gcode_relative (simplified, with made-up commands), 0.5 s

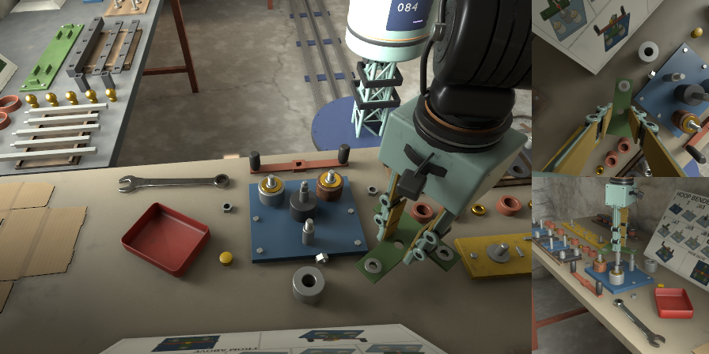R 899 -262 64, -1 0 -100, -83 -56 1, 39. Camera 1179 -469 562, -65 0 -76, 6 100 -5

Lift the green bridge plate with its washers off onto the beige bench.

G91 G1 X3.3 Y5.1 Z-34.5 A0.1 B-0.3 C-2.7 S29.5
